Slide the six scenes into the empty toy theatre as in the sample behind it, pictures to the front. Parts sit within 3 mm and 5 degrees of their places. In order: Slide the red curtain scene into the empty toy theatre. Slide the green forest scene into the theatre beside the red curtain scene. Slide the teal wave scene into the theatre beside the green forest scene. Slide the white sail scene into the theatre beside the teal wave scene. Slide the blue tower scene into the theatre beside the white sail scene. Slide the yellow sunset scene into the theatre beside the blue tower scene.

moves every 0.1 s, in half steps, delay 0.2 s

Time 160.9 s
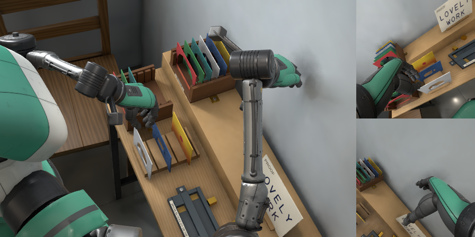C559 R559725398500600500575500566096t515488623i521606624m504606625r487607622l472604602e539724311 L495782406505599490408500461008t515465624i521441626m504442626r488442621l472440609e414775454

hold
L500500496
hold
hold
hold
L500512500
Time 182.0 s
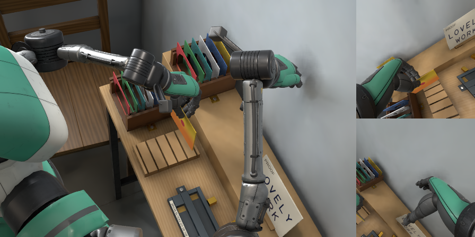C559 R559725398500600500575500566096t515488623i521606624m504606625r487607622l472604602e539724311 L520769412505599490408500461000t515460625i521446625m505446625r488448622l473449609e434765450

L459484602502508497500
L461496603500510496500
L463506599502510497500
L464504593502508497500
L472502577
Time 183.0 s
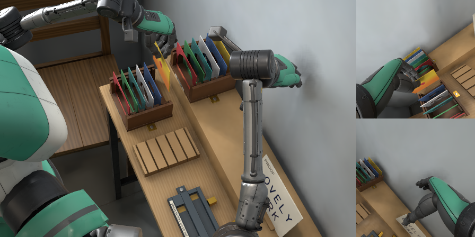C559 R559725398500600500575500566096t515488623i521606624m504606625r487607622l472604602e539724311 L506763449508599491405505470000t515461624i521446625m505446625r488448622l473449609e409762463

hold
hold
hold
L500518500499498502500
L501536503499494506500
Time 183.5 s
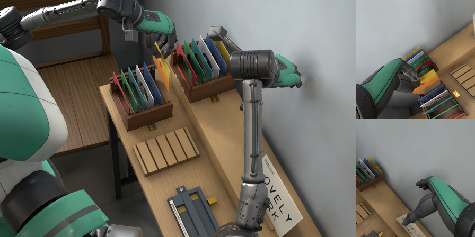C559 R559725398500600500575500566096t515488623i521606624m504606625r487607622l472604602e539724311 L506763449508599491405505469000t515461624i521446625m505446625r488448622l473449609e409762463

L501550503
L500548500
L498540499
L498528499
L500522500
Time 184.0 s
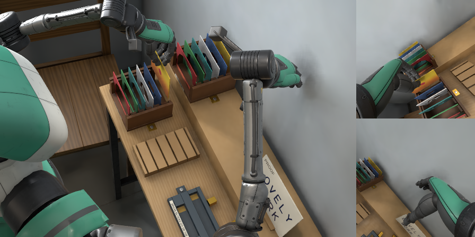C559 R559725398500600500575500566096t515488623i521606624m504606625r487607622l472604602e539724311 L506773450506599491406502467000t515461624i521446625m505446625r488448622l473449609e407765462

L500520500
L500514500
hold
hold
hold
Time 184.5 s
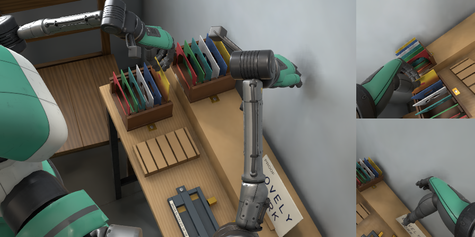C559 R559725398500600500575500566096t515488623i521606624m504606625r487607622l472604602e539724311 L506778449506599490406502467000t515461624i521446625m505446625r488448622l473449609e405768461

hold
L498514499t501495499
L497530501499500502500t501494499
L497542501
L499542502499500502500i499503499
L498538499499500502500
L499530497t500497499
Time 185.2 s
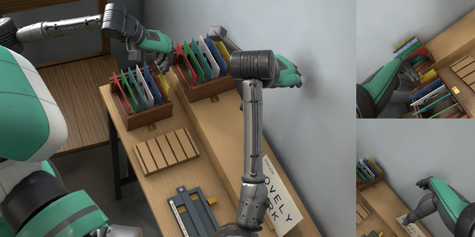C559 R559725398500600500575500566096t515488623i521606624m504606625r487607622l472604602e539724311 L505783450505599490406501467000t515460625i521446625m505445625r488448622l473449609e403769460

L500518500t500499500i500501500r500501500
Lt500501500i501500500r500499500
L502502501t500501500i501499500m500498500l500498500
Lt500502500i500498500m500497500r500498500l500497500
L503500499t500503500i500497500m500497500r500497500l500497500
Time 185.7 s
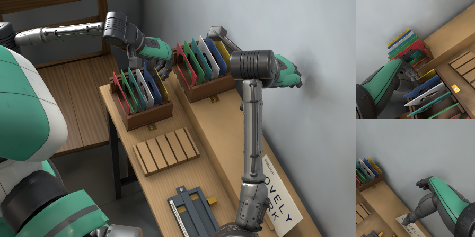C559 R559725398500600500575500566096t515488623i521606624m504606625r487607622l472604602e539724311 L505789450504599489406500467000t515461625i521445626m504445625r487447622l473449609e402772459

Lt500504500i500497500m500498500r500496500l500496500
Lr500496500l500494500
Ll500494500
hold
L500486500t500505500i500496500m500496501r500495500l500493500
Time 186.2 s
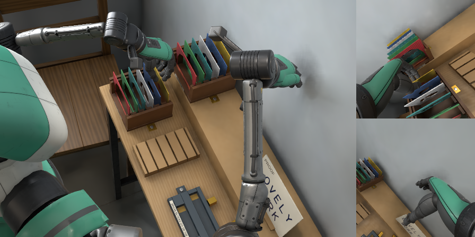C559 R559725398500600500575500566096t515488623i521606624m504606625r487607622l472604602e539724311 L506789450504599490406500467008t515464625i521442626m504442625r488443622l473444609e402772459

L500466500502498501500t500512499i500491500m500490501r500492500l500491500
L493440496503496502500t500518499i500486500m500485500r500486500l500489501
L482422491507496504500t500518500i499483500m500485500r500484500l500485501e516466517
L465414484508496502500t500517500i499483500m500483500r500482500l500481500e507462519
L449420476508496502500t500516500i500483500m500484500r500486500l500485499
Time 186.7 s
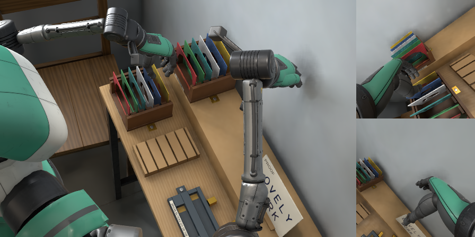C559 R559725398500600500575500566096t515488623i521606624m504606625r487607622l472604602e539724311 L506783449504599491406500466028t515475624i522432626m504432626r487433622l473431609e404770460

L436430470507496504500t500516500i500483500m500482500r500484500l500484496
L428440468507496504500t500516500i500483500m500482500r500483500l500485494
L435450472507496504500t500515498i500485498m500483499r500485500l500488495
L447462475505496503500m500490499l500493496
L467474485t500505499r500494499l499495497
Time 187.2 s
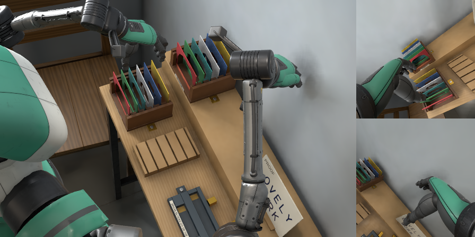C559 R559725398500600500575500566096t515488623i521606624m504606625r487607622l472604602e539724311 L493765444502600498407501462085t515503625i521403626m504404626r487405622l472403606e403762464

L485488493
Ll500499500
Lr500499500
hold
hold
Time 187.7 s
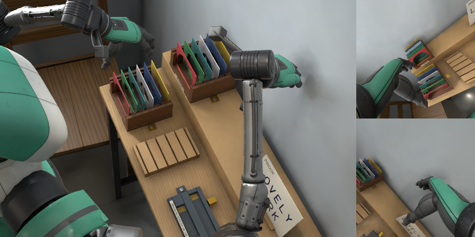C559 R559725398500600500575500566096t515488623i521606624m504606625r487607622l472604602e539724311 L485759441501600500408500461096t515512623i521394624m504394625r487394621l472396602e402760465

L498500499
hold
hold
hold
hold
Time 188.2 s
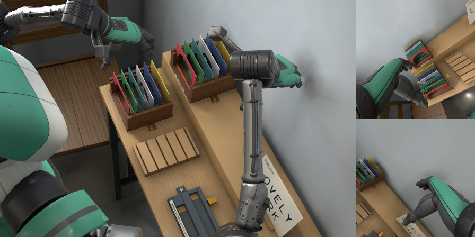C559 R559725398500600500575500566096t515488623i521606624m504606625r487607622l472604602e539724311 L485759441500600500408500461096t515512623i521394624m504394625r487393621l472396602e402760465

hold
hold
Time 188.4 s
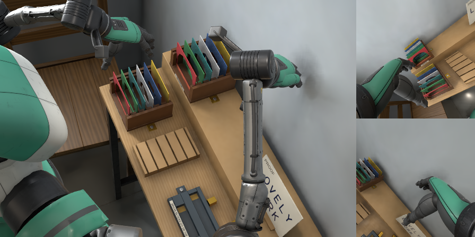C559 R559725398500600500575500566096t515488623i521606624m504606625r487607622l472604602e539724311 L485759441500600500408500461096t515512623i521394624m504394625r487393621l472396602e402760465

hold
hold
hold
hold
hold
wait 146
done
